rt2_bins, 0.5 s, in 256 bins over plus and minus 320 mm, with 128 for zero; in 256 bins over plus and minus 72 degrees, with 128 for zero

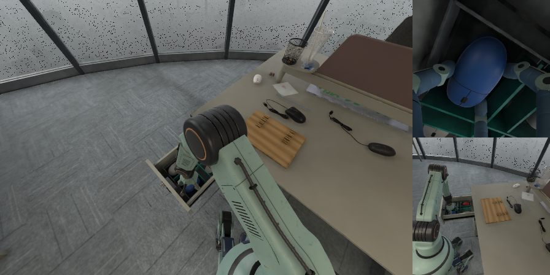R 259 344 35, 0 -1 -100, 59 81 -1, 61, tips 0 -43 147, 32 19 146, -32 18 146. Base. Head 9 57. Camera 53 221 845, 54 9 -84, 16 -99 0

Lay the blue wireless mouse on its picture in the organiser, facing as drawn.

0 128 128 124 128 128 128 172 128 128 128 128 128 128 128 128 128 128 128 128 128 128
